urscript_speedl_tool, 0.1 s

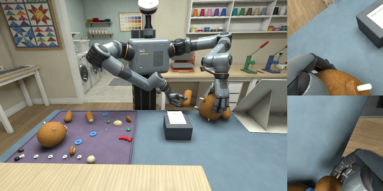R 241 395 765, 93 17 -31, -3 91 41, 43, tips 17 16 124, 26 76 125, 6 76 125, -14 43 56. L 365 353 667, -3 92 40, -4 -40 92, 95, tips 11 9 122, 29 -101 125, 6 -105 124, -17 -99 121. Base. Camera 469, -1 42 91, 100 2 0

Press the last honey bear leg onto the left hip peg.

speedl(in_tool([0.042, 0.007, 0.052, 0.24, 0.00, 0.01]), a=5) # right
rq_move(179) # right
set_thumb([0.000, 0.000, 0.000]) # right
set_index([0.000, 0.000, 0.000]) # right
set_middle([0.000, 0.000, 0.000]) # right
set_ring([0.000, 0.000, 0.000]) # right
speedl(in_tool([0.000, 0.000, 0.000, 0.00, 0.00, 0.00]), a=5) # left
rq_move(43) # left
set_thumb([0.000, 0.000, 0.000]) # left
set_index([0.000, 0.000, 0.000]) # left
set_middle([0.000, 0.000, 0.000]) # left
set_ring([0.000, 0.000, 0.000]) # left
set_base([0.000, 0.000, 0.00])
